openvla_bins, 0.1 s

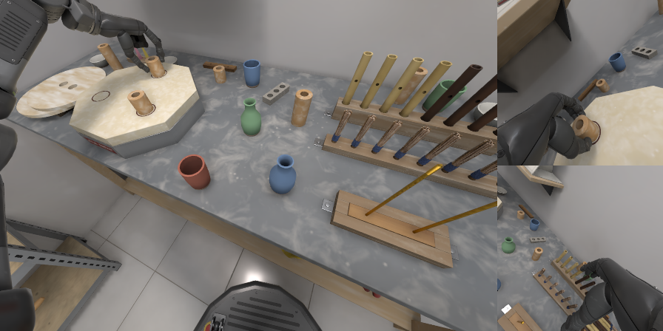R 253 -136 98, 7 56 83, 18 -82 54, 96, tips 15 -12 123, 21 106 124, 4 106 125, -13 107 122, -28 104 102. L -282 -306 523, 18 43 88, -62 75 -24, 36, tips 15 -19 124, 24 -70 125, 6 -70 125, -10 -43 56, -22 -41 51. Base. Camera 357, -7 -55 -83

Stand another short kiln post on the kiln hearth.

128 128 128 128 128 128 255 128 128 128 128 128 128 128 128 128 128 128 128 128 128 128 128 128 128 128 128 128 126 128 132 128 128 122 128 128 122 128 128 129 131 128 128 130 128 128 128
